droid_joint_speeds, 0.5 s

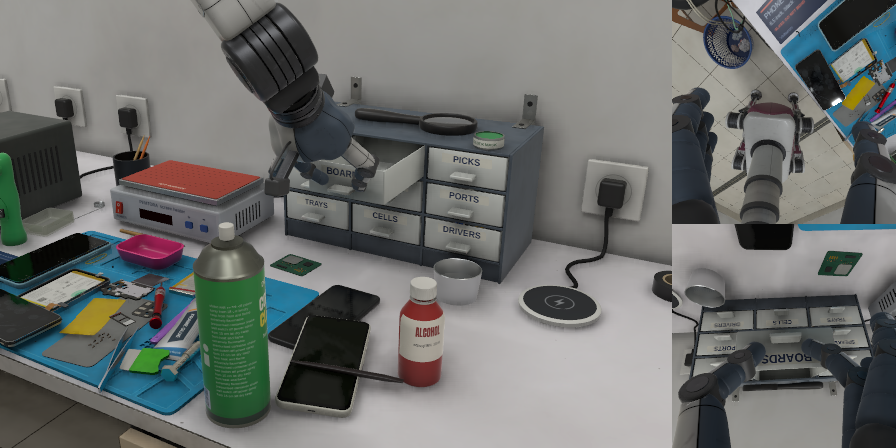R joints 120 6 -44 122 -27 44 -36, 442 -579 172, 50 -43 -75, 66 75 0, 33, tips 0 -27 145, 23 83 143, 0 24 147, -23 83 143. L joints 117 1 64 78 120 73 -23, 529 -48 284, 0 0 -100, 0 -100 0, 126, tips 0 76 145, 23 -74 147, 0 -74 147, -23 -74 147. Torso joints 238. Camera -356 -352 453, 89 -25 -38, -27 -96 0

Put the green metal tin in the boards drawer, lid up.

[0.52, 0.56, -0.34, -0.66, -1.96, -0.26, 0.72, 0.50, 0.000, -0.020, 0.000, 0.000, 0.032, -0.024, 0.000, 0.023, 0.000, 0.000, 0.032, -0.024, -0.01, 0.00, 0.00, -0.01, 0.00, 0.00, -0.01, 0.00, 0.000, 0.000, 0.000, 0.000, 0.000, 0.000, 0.000, 0.000, 0.000, 0.000, 0.000, 0.000, 0.000]
